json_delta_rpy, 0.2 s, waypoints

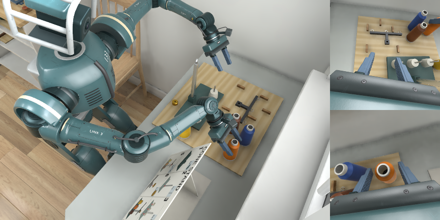R 638 63 852, 66 -13 -74, -19 -98 0, 66. L 488 394 925, 61 -26 -74, -39 -92 1, 52. Base. Camera 600 -490 1770, -24 53 -81, 91 41 -1

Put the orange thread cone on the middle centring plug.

{"right": {"position": {"x": -0.1, "y": 0.0, "z": -17.1}, "rotation": {"roll": -0.2, "pitch": -0.4, "yaw": 0.0}}, "left": {"position": {"x": -0.3, "y": 0.1, "z": -0.1}}}
